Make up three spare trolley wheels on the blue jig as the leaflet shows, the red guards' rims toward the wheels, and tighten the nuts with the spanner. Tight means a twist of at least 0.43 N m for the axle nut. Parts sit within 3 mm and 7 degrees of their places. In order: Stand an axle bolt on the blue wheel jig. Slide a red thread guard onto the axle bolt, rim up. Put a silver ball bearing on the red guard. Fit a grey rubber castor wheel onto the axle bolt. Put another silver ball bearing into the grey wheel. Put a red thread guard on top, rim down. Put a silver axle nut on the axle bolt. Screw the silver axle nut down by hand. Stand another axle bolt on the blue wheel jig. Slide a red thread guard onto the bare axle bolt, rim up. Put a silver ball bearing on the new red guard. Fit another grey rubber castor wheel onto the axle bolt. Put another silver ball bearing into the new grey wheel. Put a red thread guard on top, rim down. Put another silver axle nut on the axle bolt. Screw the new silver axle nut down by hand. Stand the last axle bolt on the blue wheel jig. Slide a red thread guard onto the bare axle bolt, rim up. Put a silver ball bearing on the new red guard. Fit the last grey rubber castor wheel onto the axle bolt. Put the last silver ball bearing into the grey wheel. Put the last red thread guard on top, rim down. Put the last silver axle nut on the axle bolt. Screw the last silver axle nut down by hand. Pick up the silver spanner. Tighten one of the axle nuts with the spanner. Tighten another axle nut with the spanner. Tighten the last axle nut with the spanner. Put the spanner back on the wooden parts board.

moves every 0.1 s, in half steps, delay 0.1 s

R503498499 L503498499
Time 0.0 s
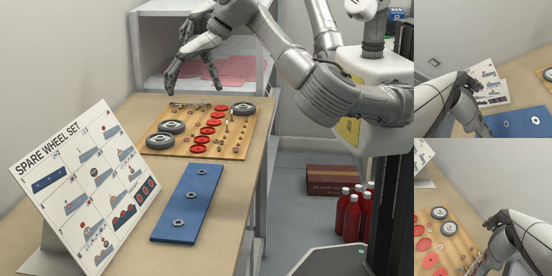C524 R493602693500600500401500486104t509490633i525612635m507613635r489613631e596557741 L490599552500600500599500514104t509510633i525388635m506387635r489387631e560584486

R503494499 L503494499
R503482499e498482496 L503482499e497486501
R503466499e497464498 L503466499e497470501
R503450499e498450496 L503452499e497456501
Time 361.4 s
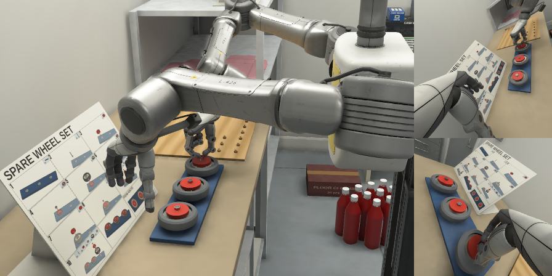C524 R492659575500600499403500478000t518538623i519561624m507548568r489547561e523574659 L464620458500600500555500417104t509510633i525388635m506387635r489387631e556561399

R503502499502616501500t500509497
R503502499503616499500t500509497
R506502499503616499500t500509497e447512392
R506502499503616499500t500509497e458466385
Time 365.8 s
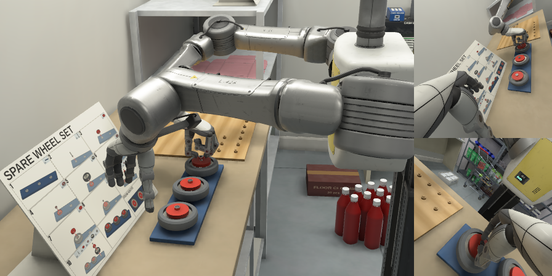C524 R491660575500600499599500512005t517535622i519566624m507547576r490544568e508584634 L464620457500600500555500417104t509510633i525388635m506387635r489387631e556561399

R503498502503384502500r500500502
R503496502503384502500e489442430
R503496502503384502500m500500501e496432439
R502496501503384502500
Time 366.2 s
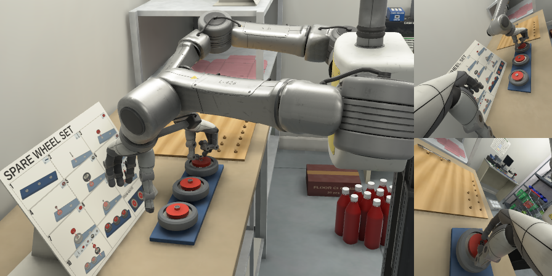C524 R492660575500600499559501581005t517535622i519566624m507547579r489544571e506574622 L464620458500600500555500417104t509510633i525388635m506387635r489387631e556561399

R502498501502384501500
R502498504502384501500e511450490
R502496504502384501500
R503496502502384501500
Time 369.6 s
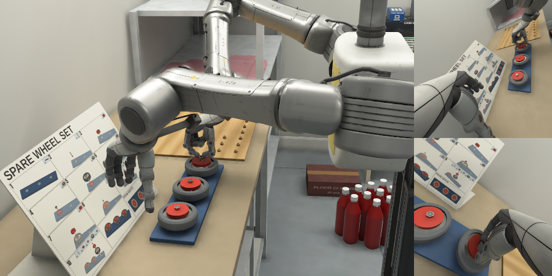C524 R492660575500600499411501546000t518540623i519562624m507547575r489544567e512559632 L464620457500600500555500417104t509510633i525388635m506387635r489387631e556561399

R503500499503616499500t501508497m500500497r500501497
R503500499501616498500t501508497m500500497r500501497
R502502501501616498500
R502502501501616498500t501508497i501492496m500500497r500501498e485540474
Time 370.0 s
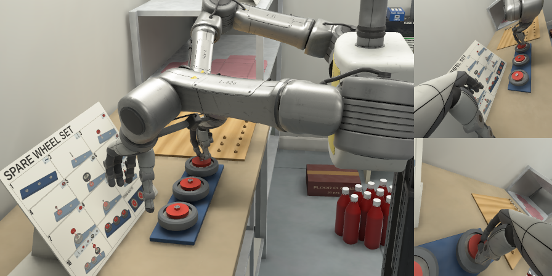C524 R492660575500600499473501596000t518539623i519562624m507547571r489545563e507568623 L464620457500600500555500417104t509510633i525388635m506387635r489387631e556561399

R502502501500616500500e490524478
R502500501500616500500
R502500501500616500500m500501499r499501499e497538517
R501502503498616499500
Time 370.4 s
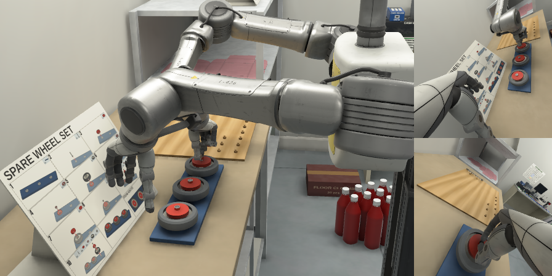C524 R492660575500600500551500586000t518539623i519562624m507547569r489546561e506574622 L464620457500600500555500417104t509510633i525388635m506387635r489387631e556561399

R501502503498618499500
R502500504498618499500
R502502501498616499500
R502502501497616501500
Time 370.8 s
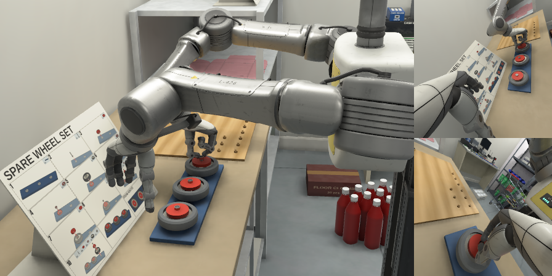C524 R492660575500600501598500521000t518539623i519562624m507548568r488546561e508581634 L464620458500600500555500417104t509510633i525388635m506387635r489387631e556561399

R502500504497616501500
R502500504498616499500
R502502504498618499500
R502502504497618501500
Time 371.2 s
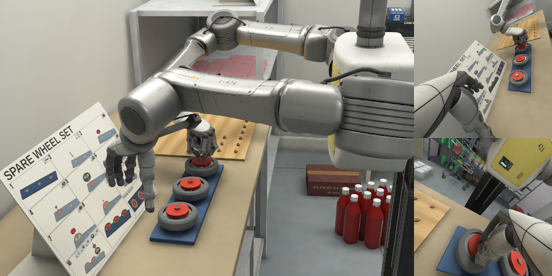C524 R491660575500600501583501444000t518539623i519562624m507548568r488546561e517583653 L464619458500600500555500417104t509510633i525388635m506387635r489387631e556561399

R502500504497618501500
R502500504497616501500
R502502504496616502500
R503500502496592502500
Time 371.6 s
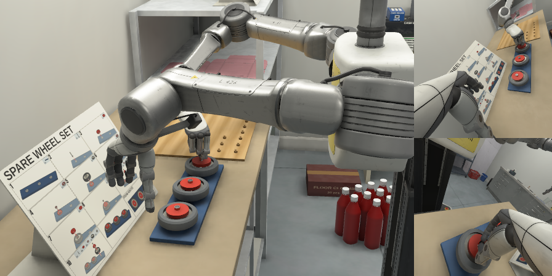C524 R491660575500600502515502401000t518539623i519562624m507548568r488546561e528576666 L465619458500600500555500417104t509510633i525388635m506387635r489387631e556561399

R503498502494548501500
R503500502497514501500
hold
hold
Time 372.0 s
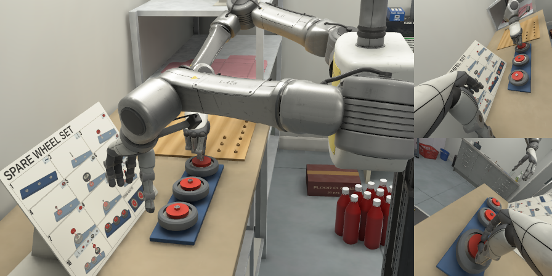C524 R491660575500600500483500401000t518539623i519562624m507548568r488546561e530571667 L464620457500600500555500417104t509510633i525388635m506387635r489387631e556561399

hold
Rt501504498i501496498
R502500501t500500499i500499500
R502500501500496500500t500499500i500501500
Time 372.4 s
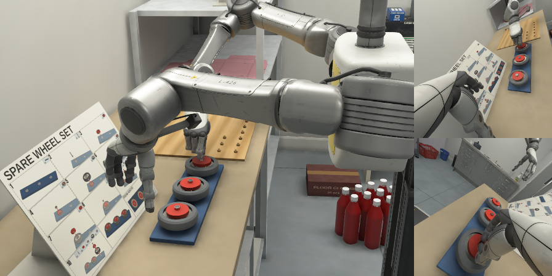C524 R492660575500600500484500401000t518539622i519562624m507548568r488546561e530571667 L464620457500600500555500417104t509510633i525388635m506387635r489387631e556561399

R502500501500486500500
R502500501500450500500t500499500i500502500
R502500501500412500500t500498500i500502500
R502500501500390500500t499497500i499503500
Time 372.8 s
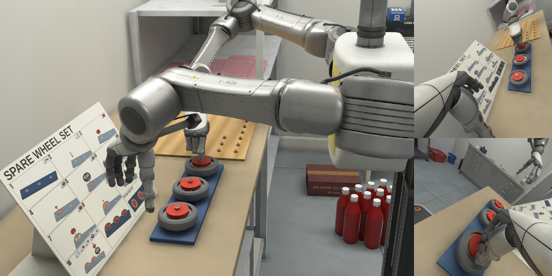C524 R492660575500600500507500400002t518538622i519564624m507548568r488546561e528579666 L465619457500600500555500417104t509510633i525388635m506387635r489387631e556561399

R500498500500384500500
R501498498500384500500i500501500
R502498497503384499500m500499505r500498505e438508403
R503498499503384499500m500500506r501497507
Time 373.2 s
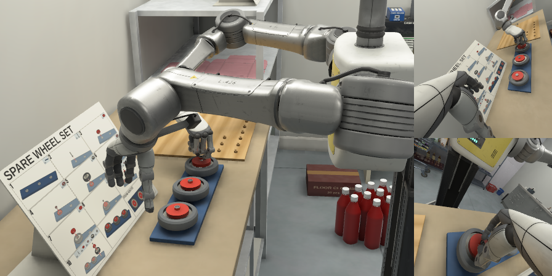C524 R491660575499600499577500436005t517535622i518566624m507548568r488546561e516585652 L464620457500600500555500417104t509510633i525388635m506387635r489387631e556561399

R503496499503384499500m500500507r501498507
R503498499503384499500m499500506r500499505
R503498499503384502500m499499505r500500503e468474407
R502498501503384502500m500500502r500500502
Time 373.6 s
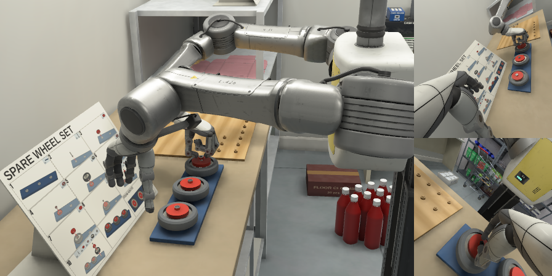C524 R492660575500600498599500512005t517535622i519566624m507547577r489543570e508583634 L464620457500600500555500417104t509510633i525388635m506387635r489387631e556561399

R503496502503384502500m500500502
R503496502503382502500r500500501
R503498502503384502500
R502498501503384502500e500452462
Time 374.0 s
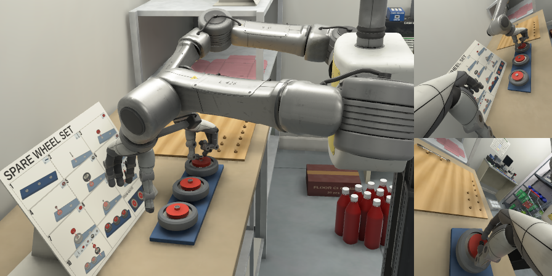C524 R492660575500600499559501581005t517535622i519566624m507547580r489543571e506576623 L464620457500600500555500417104t509510633i525388635m506387635r489387631e556561399

R502496501502384501500
R502496501502384501500
R503498502502384501500
R503498502501384503500
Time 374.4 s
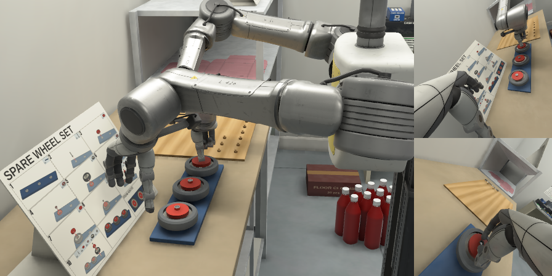C524 R492660575501600500482500598005t517535622i519566624m507547580r489543571e508566622 L464620457500600500555500417104t509510633i525388635m506387635r489387631e556561399

R503496502501384503500e522450537
R503496502499384502500
R503496502499384502500
R501496503499384502500e542466580
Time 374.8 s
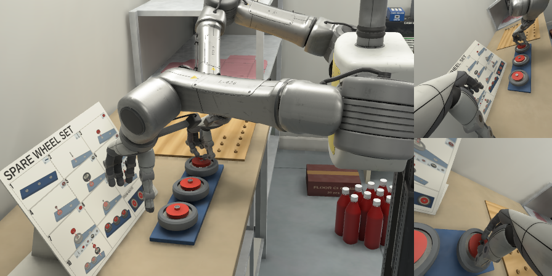C524 R492660575501600500416500554005t517535622i519566624m507547580r489543571e513557632 L464620457500600501555500417104t509510633i525388635m506387635r489387631e556561399

R501496503499384502500
R503498502500384500500e553468582
R503498502497392501500
R502494504497430501500
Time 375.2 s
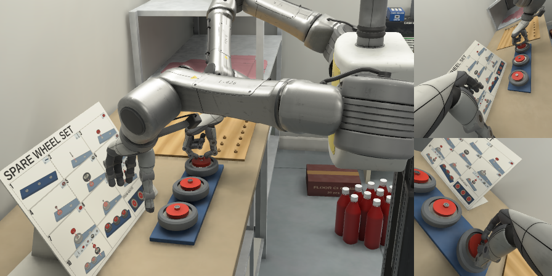C524 R492660575500600502403501476005t517535622i519566624m507547580r489543571e523551647 L464620458500600500555500417104t509510633i525388635m506387635r489387631e556561399

R502494504497472501500
R502496501
hold
hold
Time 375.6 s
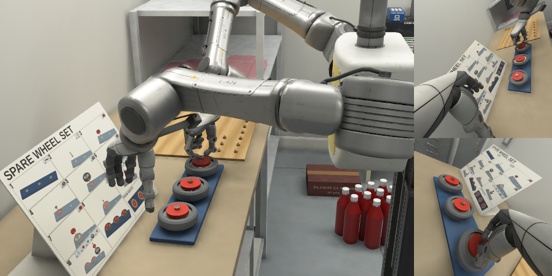C524 R492660575500600501410500456005t517535622i519566624m507547580r489543571e525549649 L464620457500600500555500417104t509510633i525388635m506387635r489387631e556561399

hold
R502500501
hold
R502500501
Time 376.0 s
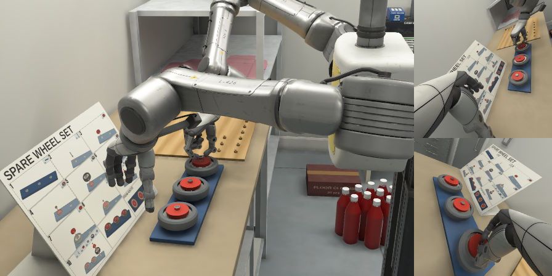C524 R492660575500600500410500456005t517535622i519566624m507547580r489543571e525550649 L464620458500600500555500417104t509510633i525388635m506387635r489387631e556561399

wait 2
Rt501504500i500496500
R502498501500502500500t501505500i500495500
R502498501500504500500t501505500i500495500
R502498501500512500500t501505500
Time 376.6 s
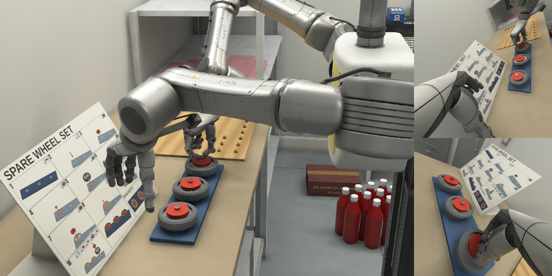C524 R491660575500600500410500457000t518539623i519563625m507547580r489543571e525550649 L464620457500600500555500417104t509510633i525388635m506387635r489387631e556561399

R503500502500548500500t500502499i500497498e478520482
R502500501500588500500t500505498i501494497m500500498r500500498
R503502499500610500500t500504498m500500497r500500497e446536427
R503502499500616500500t500506498i501494497m500500496r500500497
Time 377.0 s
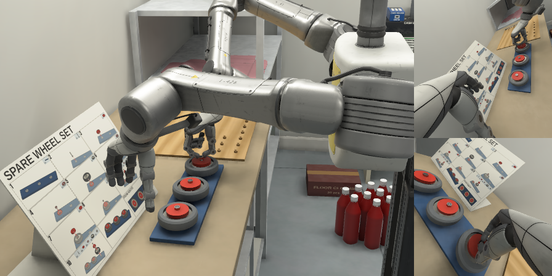C524 R491660575501600499400501507000t518540622i519562624m507547578r489543569e518555642 L465620458500600500555500417104t509510633i525388635m506387635r489387631e556561399

R503502499502616501500t500507498i501493497m500500497r500500497
R503502499502616501500m500500497r500500497e457540414
R503502499503616499500t501508497i502492496m500500497r500500497
R502502501503616499500
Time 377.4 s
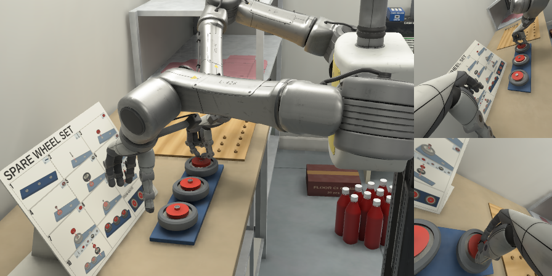C524 R492660575500600499437501577000t518540623i519562624m507547574r489543566e510562626 L464619457500600500555500417104t509510633i525388635m506387635r489387631e556561399

R502502501501618498500t501508497m500500497r500501497
R502502501501616498500
R502502501501616498500t501508497m500500497r500501497e488536478
R502502501500616500500e492524486
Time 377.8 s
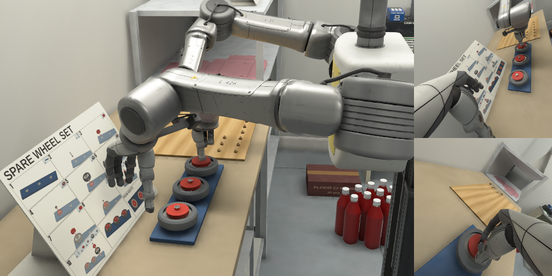C524 R492660575500600500513500599000t518540622i520562624m507547570r489545562e506571621 L464620458500600500555500417104t509510633i525388635m506387635r489387631e556561399

R502502501500616500500t501508497m500501498r500501498
R502502501498616499500
R501502503498616499500e503542542
R500502504498616499500
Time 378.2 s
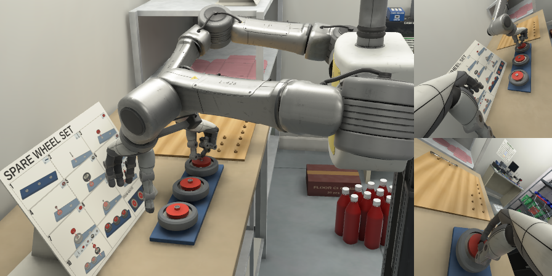C524 R492660575500600500581500558000t518540622i520562624m507548569r489545560e506577625 L464620458500600500555500417104t509510633i525388635m506387635r489387631e556561399

R501502503500618500500
R501502503499618502500
R501502503497618501500
R501502506496616500500
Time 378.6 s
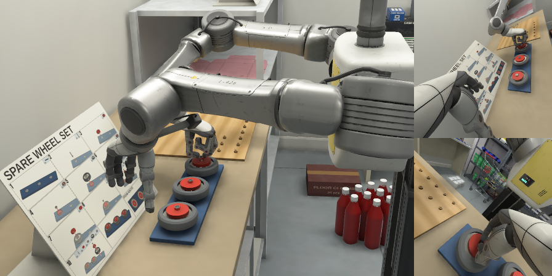C524 R491660575499600501598501481000t518540622i520562624m507548569r489545560e511582641 L464620457500600501555500417104t509510633i525388635m506387635r489387631e556561399

R501502506497616501500
R502500504497616501500
R502502504497618501500
R502502504497618501500
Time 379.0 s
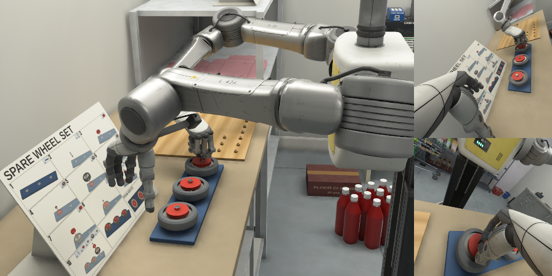C524 R491660575500600502553501415000t518540622i520562624m507548568r489545560e521582659 L464620458500600501555500417104t509510633i525388635m506387635r489387631e556561399

R502502504497618501500
R502500504496610502500
R505500503494570501500
R503500502494528501500
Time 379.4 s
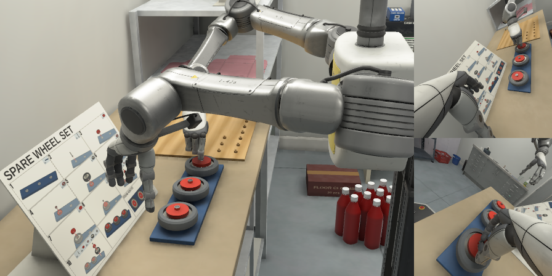C524 R491660575500600501486501401000t518540622i520562624m507548568r489545560e530571667 L465619457500600500555500417104t509510633i525388635m506387635r489387631e556561399

hold
hold
R503500502
Rt501507498i500494498m500501499r500501500
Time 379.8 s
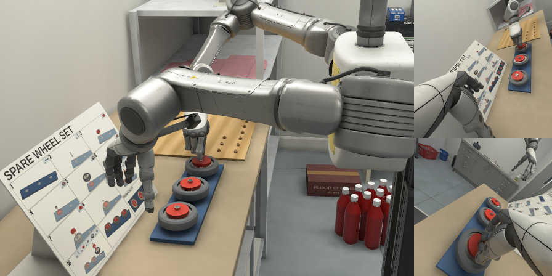C524 R491660575500600499483499401000t518540622i520562624m507548568r489545560e530571667 L464620458500600500555500417104t509510633i525388635m506387635r489387631e556561399

Rt500502499i500498499m500500499
R502500501502498501500t500499500i501500500m500499500r500499500
R502500501502496501500i501501500m500499501r500499500
R502500501500486500500t500499500i500502500
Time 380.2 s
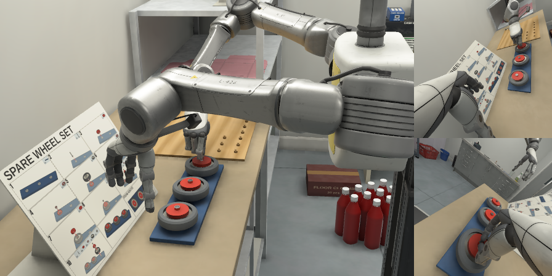C524 R491660575500600500485500401000t518539622i520563624m507547568r489545560e530571667 L464620457500600500555500417104t509510633i525388635m506387635r489387631e556561399

R502500501500450500500t500498500
R502500501500412500500t500497500i500502500
R502500501500390500500r500500501
R500500500500384500500i500501500m500500502r500500502
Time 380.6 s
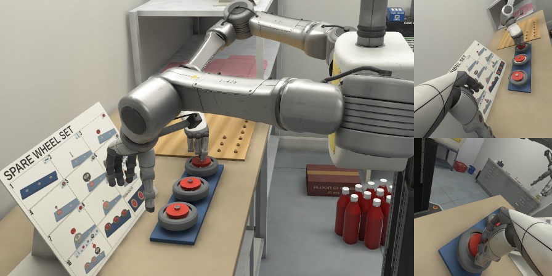C524 R491661575499600500536500407004t517536622i520565624m507547569r489545561e525582664 L464619458500600500555500417104t509510633i525388635m506387635r489387631e556561399

R501498498501384498500m500500504r500499503
R504498498503384499500i499500500
R503496499503384499500m500500503r500499503
R503496499502384501500m500500505r500499505e451486397
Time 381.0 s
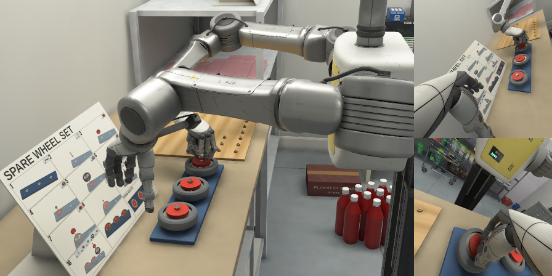C524 R491661575500600499593500462004t517536622i519566624m507547573r489544564e514586647 L464620457500600500555500417104t509510633i525388635m506387635r489387631e556561399

R503498499503384499500m500500506r500499506
R503498499503384502500m500500502
R503498499503384502500m500500502r500500503
R502498501503384502500m500500502
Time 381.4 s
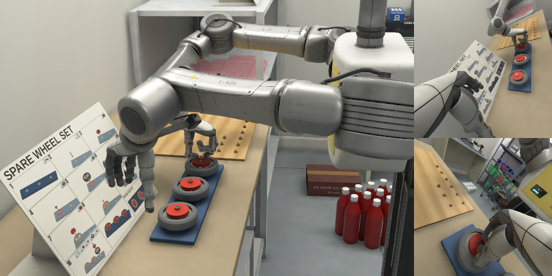C524 R491661575500600498591501541004t517536622i519566624m507547577r489543570e507581630 L464620457500600500555500417104t509510633i525388635m506387635r489387631e556561399

R503498502504384500500
R503496502503384502500m500500502
R502496501503384502500e500450465
R502496501502384501500
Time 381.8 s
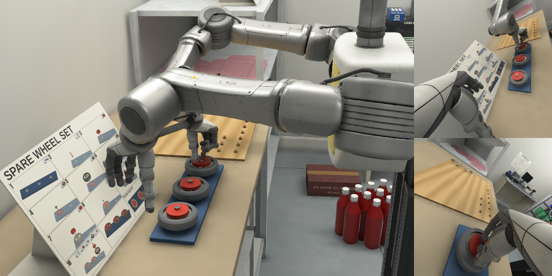C524 R492661575500600499533501595004t517536622i519566624m507547580r489543571e506573622 L464620457500600500555500417104t509510633i525388635m506387635r489387631e556561399

R503496502502384501500
R503498502501384503500
R503498502501384503500
R502496501501384503500e522450533
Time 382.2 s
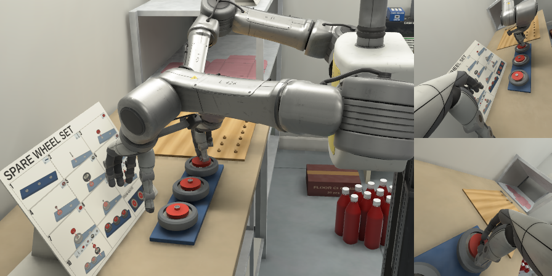C524 R492661575500600500453500588004t517536622i519566624m507547580r489543571e508564623 L464620457500600500555500417104t509510633i525388635m506387635r489387631e556561399

R502496501500384500500
R503496502500384500500
R502496504499386502500e541466582
R502496504499384502500
